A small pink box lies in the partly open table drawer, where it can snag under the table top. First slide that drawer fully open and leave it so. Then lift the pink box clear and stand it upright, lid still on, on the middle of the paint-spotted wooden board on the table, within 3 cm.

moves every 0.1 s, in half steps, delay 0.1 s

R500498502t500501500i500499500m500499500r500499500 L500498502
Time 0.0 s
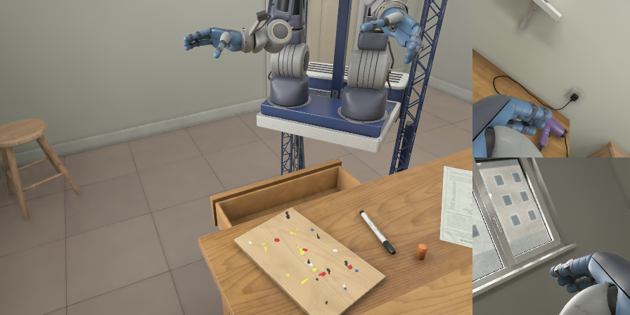C532 R474558485438517423422475557081t513490603i518589604m503590605r489590602e540506564 L570544431429510431431472567081t513510603i518411604m503411605r489410602e608509554

R499504496500498502500t500512501i500488501m500488500r500488500
R496512489503494506500t500511501i500486501
R492522479506488509500t500514501i500487501m500488500r500489500
R488530470508484513500t500512500i500489500m500488500r500489500
R487540462509480517500t500512500i500489500m500488500r500488500
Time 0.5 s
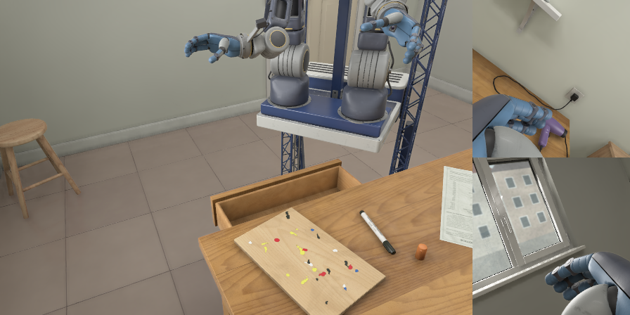C532 R472562481442516420420469551061t513503605i518574606m503577605r490577602e538506560 L570544431429510431431472567081t513510603i518411604m503411605r489410602e608509554

R486546460512476520500t500510500i500491500m500489500r500489500
R487552462512474522500t501511499i500495499m500497499
R489556463512472520500t500503500i500498500m500496500r500496500
R492560469512474520500t500507499i500494499m500496499
R498562476512474520500t501520495i500486498m500491499
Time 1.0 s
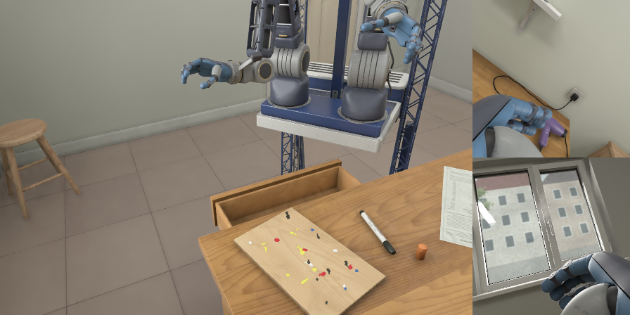C532 R469577470459517410418449527036t513516604i518564605m503565605r490565602e526512540 L570544431429510431431472567081t513510603i518411604m503411605r489410602e608509554

R501566486512474520500t500499500i500501500m500499500
R507568493512472522500i500505501
R512566500514472522500t499488502i500508501
R515564505514474520500
R518564511512474520500
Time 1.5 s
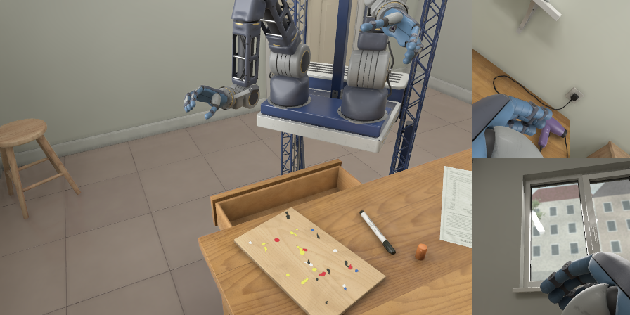C532 R471595467479523405427432500034t513517604i518563605m503563605r490564602e511524522 L570544431429510431431472567081t513510603i518411604m503411605r489410602e608509554

R523564514512474522500
R526558518512474520500
R526552521512476518500e463548474
R527550523512478518500e429538513
R531548527512476520500e412534539
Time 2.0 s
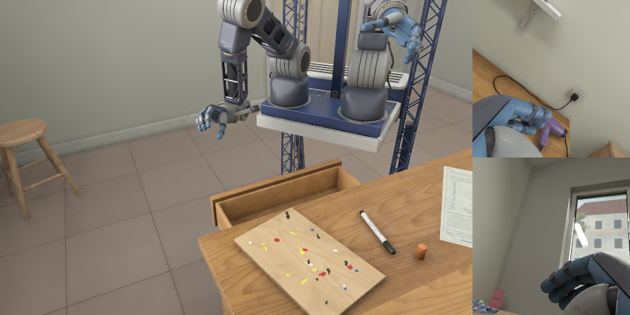C532 R477611470495530405442421478035t512515604i518563605m503563605r490564602e500539511 L570544431429510431431472567081t513510603i518411604m503411605r489410602e608509555

R534546530512474522500e425534535
R537548532512472522500e445536521
R538548531514472520500e455534519
R538546531514472520500e459530522
R538546531512472520500e460528524 L502498502
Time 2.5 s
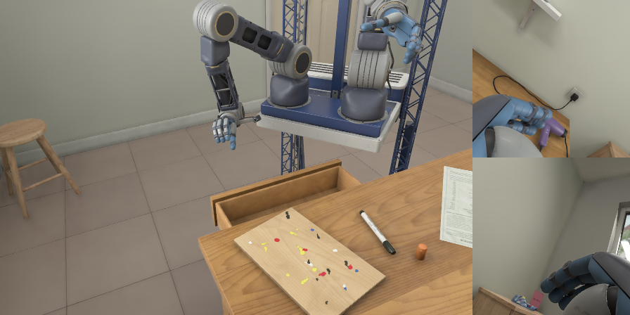C532 R488626479511544411469416455035t512515604i518563605m503563605r490564602e482549519 L570544431429510431431472567081t513510603i518411604m503411605r489410602e608509554

R538546531512474520500e464526525
R540546531514474522500e468522526
R540544531514472522500e471518528
R540544531514472520500e476518523
R541544533514474520500
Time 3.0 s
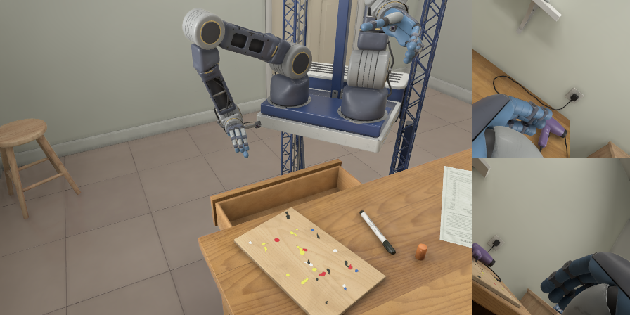C532 R499640488523557421499419441035t512515604i518563605m503563605r490564602e472556525 L570544431429510431431472567081t513510603i518411604m503411605r489410602e608508554

R543544535512474520500
R547548536512474520500
R552552537512478518500
R553554533508486511500
R545552524
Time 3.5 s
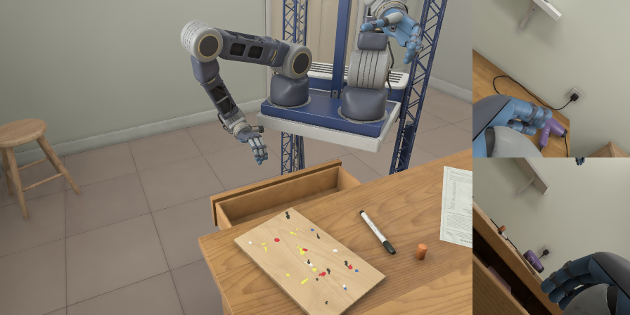C532 R512654497527570434526428435035t512515604i518563605m503563605r490564602e470564522 L570544431429510431431472567081t513510603i518411604m503411605r489410602e608508554

R532540508
R518524499
R507510497
hold
hold
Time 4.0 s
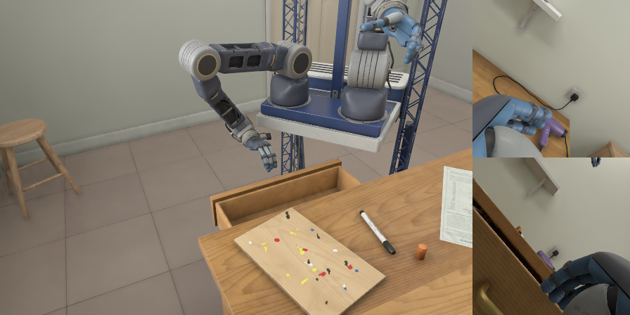C532 R518662499528571435527429435035t512515604i518563605m503563605r490564602e467577519 L570544431429510431431472567081t513510603i518411604m503411605r489410602e608509554

hold
hold
hold
R500496502
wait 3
R504512497t500505500i500495500m500495500r500495500
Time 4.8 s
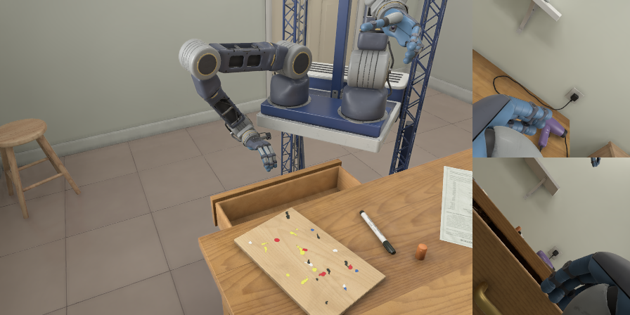C532 R518662499528571435527429435035t512515604i518563605m503563605r490564602e467576519 L570544431429510431431472567081t513510603i518411604m503411605r489410602e608509554

R506526489
R510540478t500505500i500495500r500495500e508542476
R515546473t500504500i500495500m500495500r500494500
R515540473t500504500i500495500m500496500r500495500
R510526480i500495500m500495500r500494500
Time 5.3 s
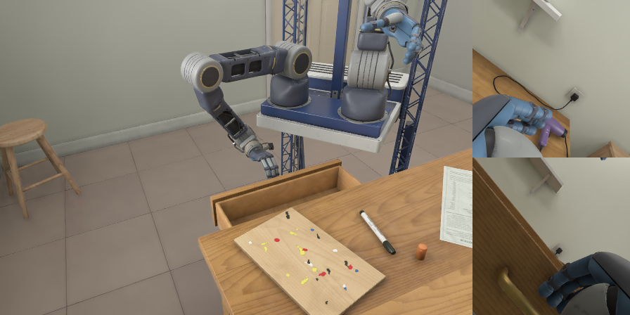C532 R520671494528571435527429435023t513521604i518557605m503557605r490557602e469585515 L570544431429510431431472567081t513510603i518411604m503411605r489410602e608509554

R506512489t500504500i500495500m500495500r500494500
Rt500504500i500495500m500495500r500494500
Rt500504500i500495500m500495500r500494500
Rt500504500i500495500m500495500r500494500
Rt500504500i500495500m500495500r500494500
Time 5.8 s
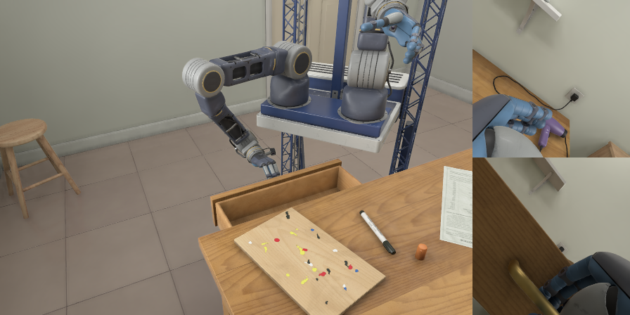C532 R521674491528571435527429435011t513527604i518549605m503550605r489548603e469588513 L570544431429510431431472567081t513510603i518411604m503411605r489410602e608509555

Rt500504500i500494500m500495500r500499499
Rt500504500i500494500m500495500
R499500504t500504500i500497500m500496500
R496500511t500501500i500496499m500499500r500499500
R492500522t501515494i499487495m500496497r500497499
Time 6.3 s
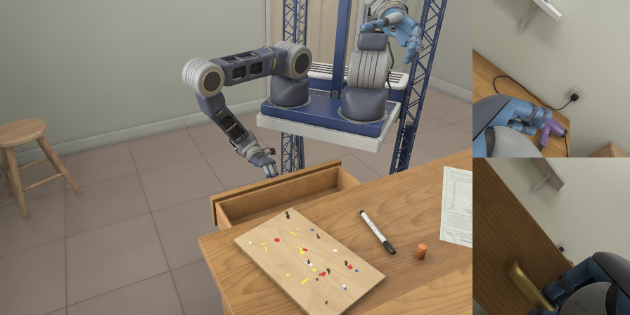C532 R521674492528571435527429435002t513531605i518546607m503544606r489548602e469588513 L570544431429510431431472567081t513510603i518411604m503411605r489410602e608509555

R486498535t504529485i498479490m501492495r501495498
R481498548t506537476i497474485m501489493r501493497
R476498557
R475496564i498477487m500492495
R474496566t505534478m501493496e478510535
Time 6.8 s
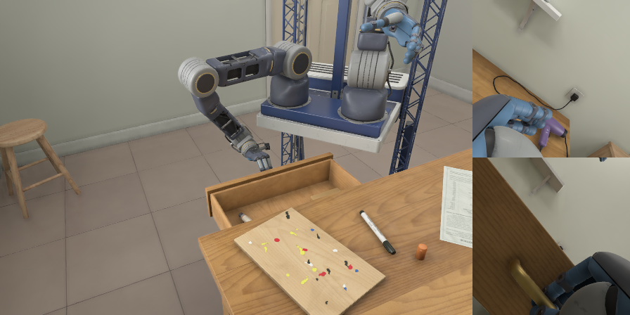C532 R516674503528571435527429435000t513534603i517542605m504541603r490545601e465590520 L570544431429510431431472567081t513510603i518411604m503411605r489410602e608509555

R474494566e478506537
R477494559e473500552
R481494550e471494560
R485494539e478490547
R489496530
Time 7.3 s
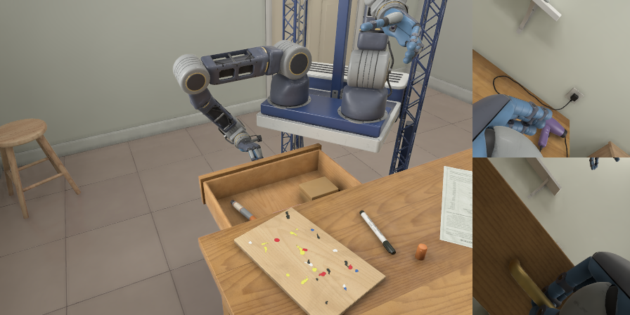C532 R510674517528570435527429435000t513534603i517542605m507540603r490545601e458592532 L570544431429510431431472567081t513510603i518411604m503411605r489410602e608508554

R491496526
R491494526
R490494524
R492496522
R494494520m498491495
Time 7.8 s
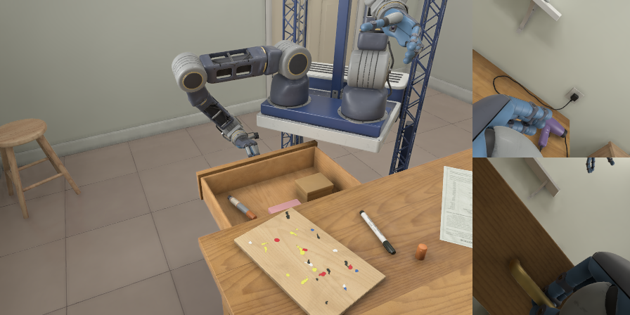C532 R508674523528570435527429435000t513534603i518544606m507542604r489546602e456592538 L570544430429510431431472567081t513510603i518411604m503411605r489410602e608509554

hold
hold
hold
Rt504526485i498480490m503492495r501495498 L491510506500502498500
R493494516500502502500t501510497i500493498m501497499r500498499 L481526508501504494500
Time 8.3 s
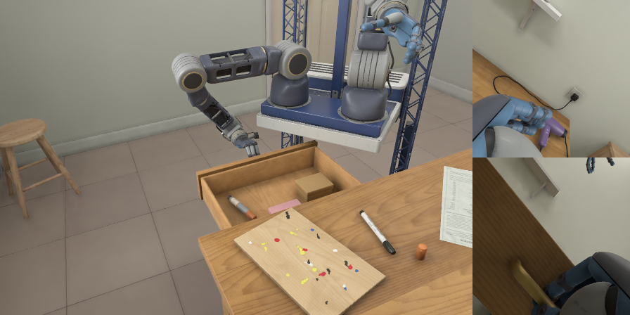C532 R508674524528570435527429435000t512535603i517545606m501542605r489546602e455592538 L570544431429510431431472567081t513510603i518411604m503411605r489410602e608509554

Rt500499500i500501500m499501500r500501500 L467544508504506489500
R493492518t500497500i499502499m498502499r500503500 L453560511505508485500
R492488520t500495500i499504500m499504499r500504499 L444574515505510483500
R490482522t500482500i500513497m499513498r500514498 L438580516506512480500
R485472529t500481501i499517497m501514497r500513497 L436580514506512478500
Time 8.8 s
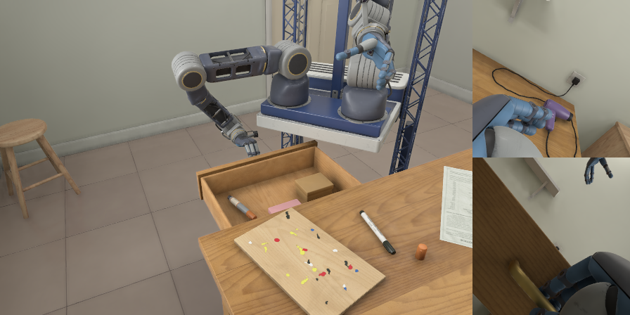C532 R507673526528570435527429435009t512531603i518553607m500553608r488554603e455592539 L558561433426522437433478571081t513510603i518411604m503411605r489410602e605507548

R484466536t500488500i500512495m502513496r501509499 L436580514506512478500
R485460537t500496500i500503499m503506499r501502500 L437582514506514478500
R485456539i500497501m502500501r501498501e495448548 L437582514506514478500
R487458537i500496502m501497501e496446554 L440582515506512478500
R488464533e500458533 L441584519506512480500
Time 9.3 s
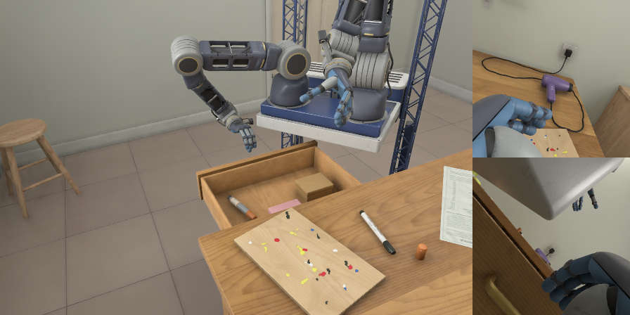C532 R502663536527571435527429435035t512517604i517564605m503564605r489563602e454582548 L540584437425541448439487578081t513510603i518411604m503411605r489410602e595506530

R490474524e503474514 L446586524506512480500
R495482517 L452586527506512478500
R498490511 L457588532508512478500
R501496504 L458590534508512480500
L459590532506512480500
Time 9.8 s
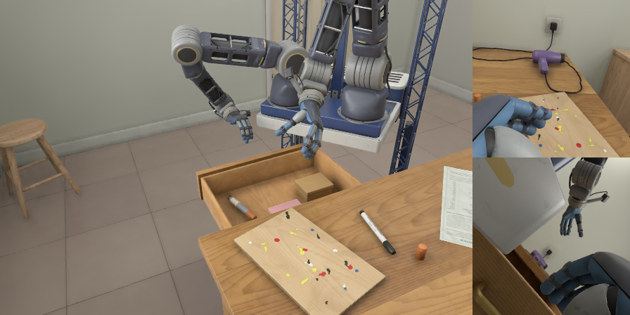C532 R500658541527571435527429435033t512517604i517562605m503562605r489562602e454575553 L526609445430559459446493584081t513510603i518411604m503411605r489410602e579511510

L458590528506512478500
L458592524506512478500
L461594520506514478500
L473596519506512478500
L492596520506512480500
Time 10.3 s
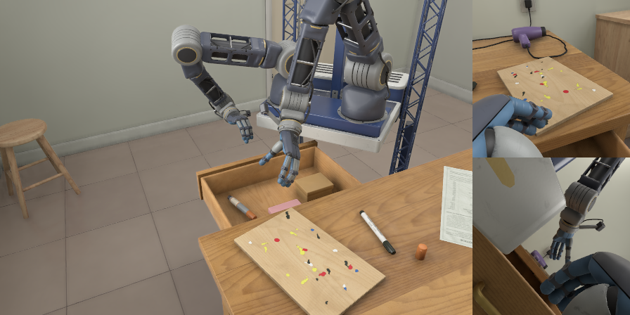C532 R501658540527571435527429435033t512517604i517562605m503562605r489562602e454575553 L515636452440574471455499589081t513510603i518411604m503411605r489410602e559524495

L528584521505510485500
L565568520504508487500
L579552520
L576542516
L553536510
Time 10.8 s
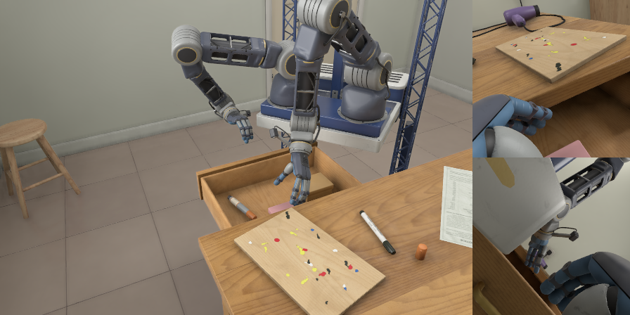C532 R501658540527571435527429435033t512517604i517562605m503562605r489562602e454575553 L527656457447582478461500592081t513510603i518411604m503411605r489410602e550539483

L525530503
L510516500
L504504499
hold
hold
hold
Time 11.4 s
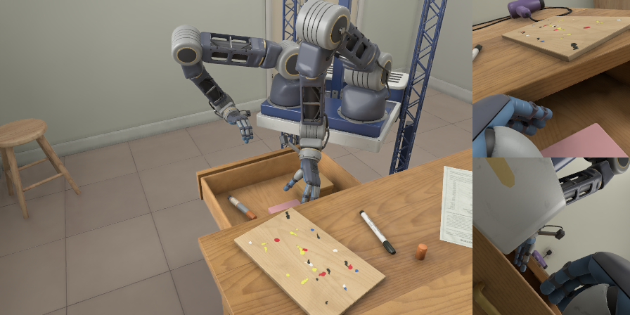C532 R501658540527571435527429435033t512517604i517562605m503562605r489562602e454575553 L532662458447582477461500592081t513510603i518411604m503411605r489410602e548546477

hold
L500496502
hold
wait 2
L496508499
L489520496
